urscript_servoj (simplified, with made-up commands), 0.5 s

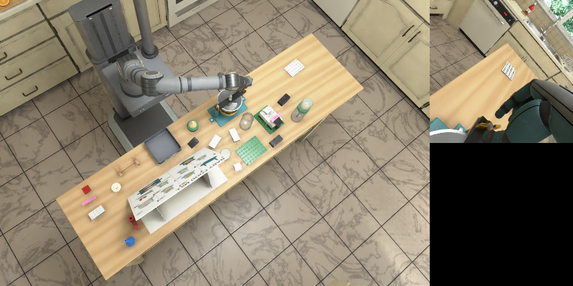R joints 8 51 73 80 -28 51 -35, 418 378 144, 0 0 -100, -1 100 0, 12, tips 13 22 104, 13 57 105, 5 36 62. Torso joints 526. Base. Camera 873 -233 1500, -22 24 -95, 59 80 7
servoj([0.1422, 0.8862, 1.2789, 1.4037, -0.4907, 0.8904, -0.6112])
rq_move(217)
set_thumb([0.013, 0.022, 0.104])
set_index([0.013, 0.057, 0.105])
set_middle([0.005, 0.036, 0.062])
set_torso([0.526])
set_base([0.000, 0.000, 0.0000])

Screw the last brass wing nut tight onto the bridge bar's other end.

servoj([0.1174, 0.6703, 1.1257, 1.5923, -0.5387, 0.6408, -0.1446])
rq_move(251)
set_thumb([0.013, 0.026, 0.104])
set_index([0.013, 0.053, 0.105])
set_middle([0.005, 0.037, 0.062])
set_base([0.000, 0.000, -0.0001])
